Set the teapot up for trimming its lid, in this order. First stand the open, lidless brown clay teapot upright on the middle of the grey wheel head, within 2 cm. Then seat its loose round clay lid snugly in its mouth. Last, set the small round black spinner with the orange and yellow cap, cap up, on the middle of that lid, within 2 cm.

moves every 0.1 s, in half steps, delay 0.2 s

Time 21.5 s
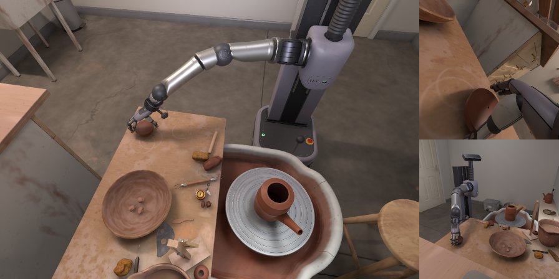C557 R424698395493599489405490470081t513482600i517593603m503597601r489597598e513635441

Rt500513505i500485503m500488504r501489504
Rm500488503r500489503
Rt499506501i501503499m500489501r500490501
Rt500496498m500494500
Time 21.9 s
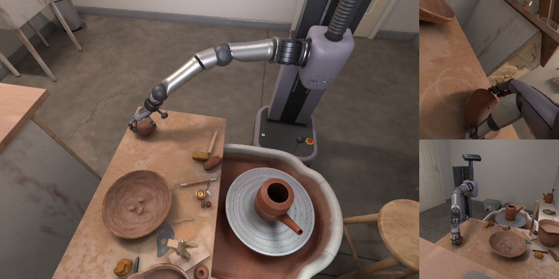C557 R424698395493599489405490470081t513490603i517583606m503588605r490589601e513635441

Rt500497499i500501500m500499500r500493500
Rt500504501i500492501m501498500
Rt500515504i499488502m501498501
Rt500518504i500488502m500495501r500496501
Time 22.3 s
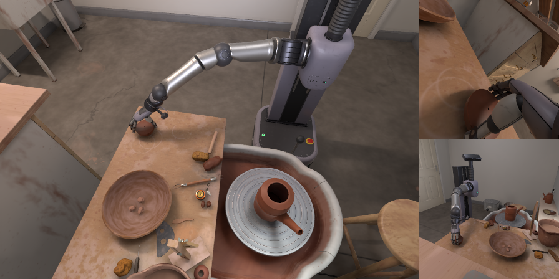C557 R424698395493599489405490470081t513487602i518585605m503583605r490580602e513635441

Ri500491501
Rt500521504i500486500m500490500
Rr501497500
hold
Ri499488500m500492499
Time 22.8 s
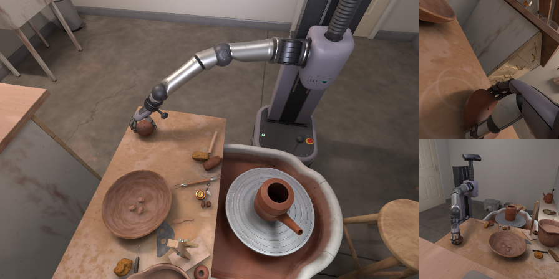C557 R424698395493599489405490470079t513489603i518580606m503582606r489580602e513635441

hold
hold
hold
R502476500
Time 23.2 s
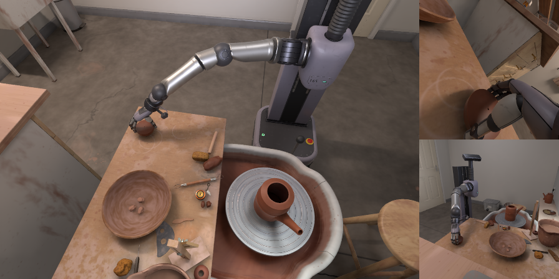C557 R424697395493599489405490470079t513489603i518579605m503581605r490580602e513635441

R506450498
R519418489
R536400477500496502500e510424533
R565408461500490502500e516408533
R592428445500486500500e526402524
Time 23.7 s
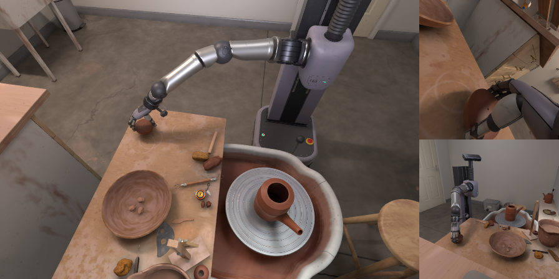C557 R425693395493599489405490470079t513489603i518579605m503581605r490580602e513632442

R611448434500484500500
R621460429500482500500
R623468429500482500500t499521504m501492500r500496500
R625470427500482500500
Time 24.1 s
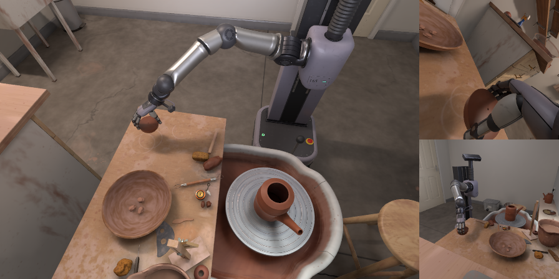C557 R436681387493599488407489464079t513489603i518579605m503581605r490580602e517617446

R625472425500482498500e554428464
R627472423500482498500e553438462
R627472423500480498500
R627472423500480500500
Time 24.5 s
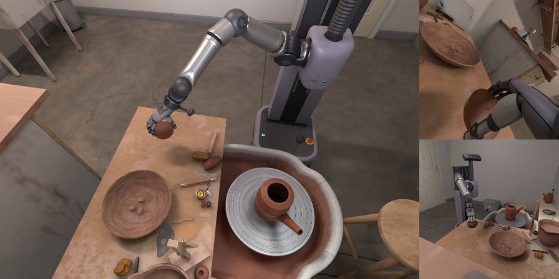C557 R455676375493599487411488456079t513489603i518579605m503581605r489579602e525602441

R627472423500480500500
R627472421500480500500
R627472421500480498500e556468464
R627472421500480500500e552472468
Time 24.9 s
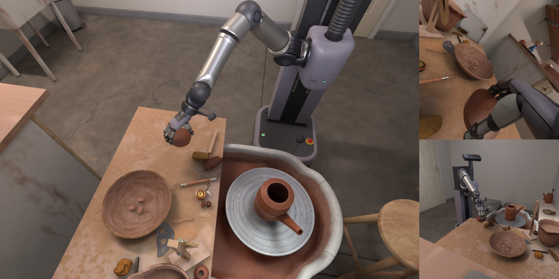C557 R474672363495599487416489447079t513489603i518579605m503581605r489579602e535594434

R627472423502480500500e550478470
R627472423502480500500e550480468
R627472423500482500500e548486468
R627474421500482498500t498521504e546490469
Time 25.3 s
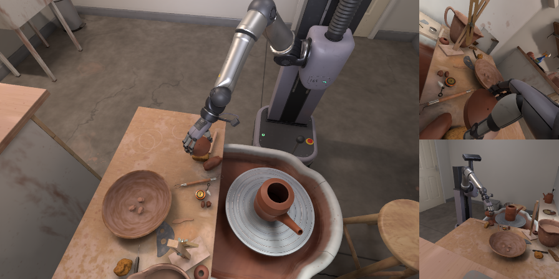C557 R493668351497599486422489438079t513489603i518579605m503581605r489579602e544589428

R627476421500482498500e544494467
R627480421500480500500e543498463
R629484420500480500500e545502459
R629490420500482500500e545508455
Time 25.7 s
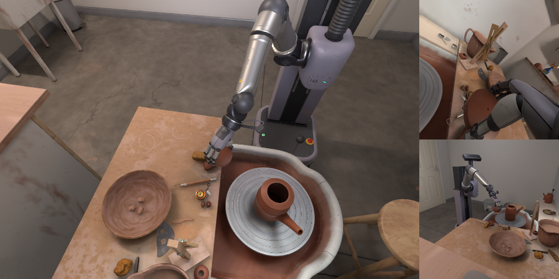C557 R512664339498599487428489431079t513488603i518579605m503581605r489579602e551587423

R629496420500484500500e547514450
R629502420500484500500
R627508421498484500500
R625512423498484500500
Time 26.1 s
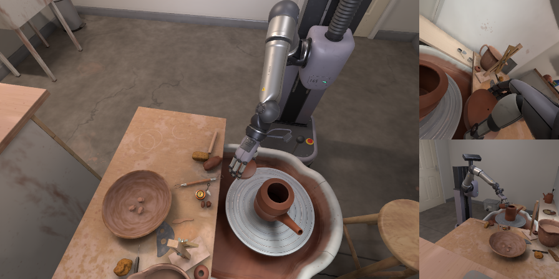C557 R531662326499599487435490424079t512488603i518579605m503581605r489579602e559587416

R611514432498486498500
R592512445500488498500
R562508465t500520504r501496500
R535502481
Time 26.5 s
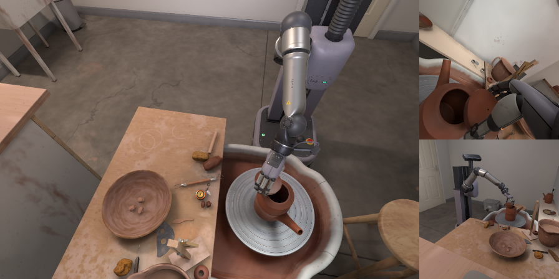C557 R550664314500599486442489419079t512488603i518579605m503581605r489579602e566591407

hold
hold
hold
hold
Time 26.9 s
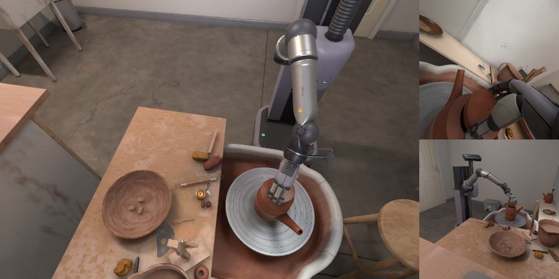C557 R558665309502599487444490418079t513488603i518579605m503581605r489579602e569594404

hold
hold
R498496502
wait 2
R500498502
hold
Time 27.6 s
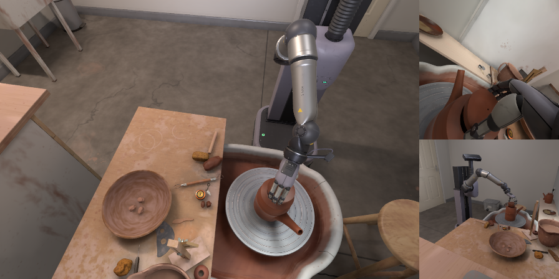C557 R557665309502599487444490418079t513488603i518579605m503581605r489579602e569594404

hold
R502500504
R502502506
R501506508
R501508508
R500510506
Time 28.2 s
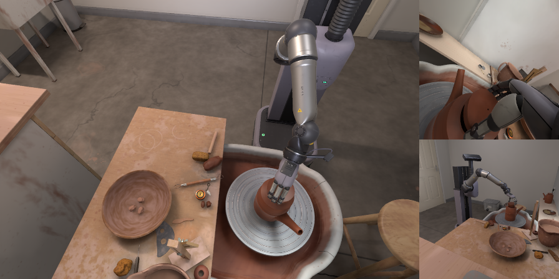C557 R557666309502599487444490418079t513488603i518579605m503581605r489579602e569594404

R502510504
R502512502
R502512502
R502512502
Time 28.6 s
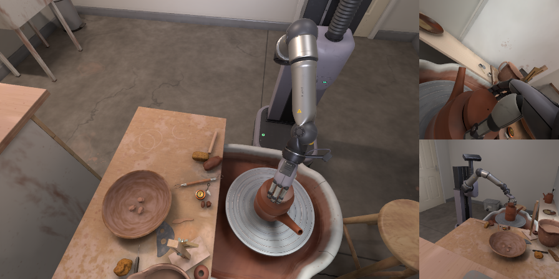C557 R557668310502599487444490418079t513488603i518579605m503581605r489579602e570594404

R502510502
R502508502
hold
hold
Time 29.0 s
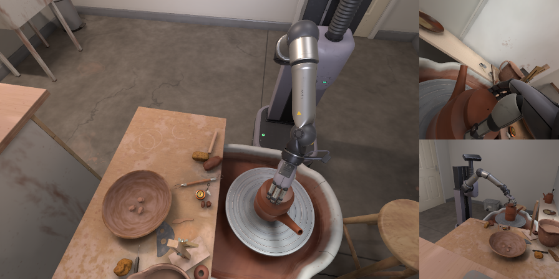C557 R557670310502599487444490418079t513488603i518579605m503581605r489579602e571595403

R500502500
Rt500519504i499488501m500493500
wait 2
R502500500t499511503i500492501m500496500r500498500
R502496500t500502501i500499500m500499500r500499500
R502494500t500499499i500501500m500501500r500501500
